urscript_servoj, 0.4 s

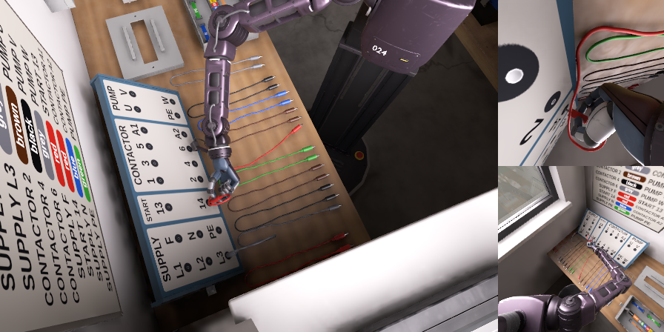R joints 35 57 -63 82 -11 11 -59, 587 -249 76, 99 14 9, -4 73 -69, 2, tips 15 29 91, 15 48 93, 5 38 52, -9 37 47, -18 35 42. Torso joints 742. Base. Camera 760 -110 958, -32 -11 -94, -43 90 4
servoj([0.6143, 0.9862, -1.0930, 1.4340, -0.1983, 0.1998, -1.0239])
rq_move(249)
set_thumb([0.015, 0.029, 0.091])
set_index([0.015, 0.048, 0.093])
set_middle([0.005, 0.038, 0.052])
set_ring([-0.009, 0.037, 0.047])
set_little([-0.018, 0.035, 0.042])
set_torso([0.742])
set_base([0.000, 0.000, 0.0000])

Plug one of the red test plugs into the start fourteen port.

servoj([0.8189, 1.0226, -1.3552, 1.4432, -0.1655, 0.1298, -0.8156])
rq_move(253)
set_thumb([0.020, 0.057, 0.068])
set_index([0.022, 0.022, 0.069])
set_little([-0.018, 0.034, 0.043])
set_base([0.000, 0.000, -0.0004])
